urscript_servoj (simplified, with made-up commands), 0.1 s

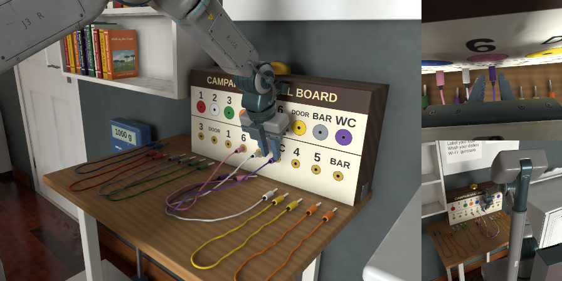R joints 8 55 12 74 -8 28 -7, 780 0 88, 41 8 -91, 18 -98 0, 24. Torso joints 575. Camera 160 -542 394, 58 75 -32, 79 -61 1
servoj([0.1458, 0.9549, 0.2079, 1.2911, -0.1456, 0.4899, -0.1244])
rq_move(199)
set_torso([0.575])

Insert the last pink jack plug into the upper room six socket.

servoj([0.0769, 0.8610, 0.1385, 1.4085, -0.1319, 0.4524, -0.0023])
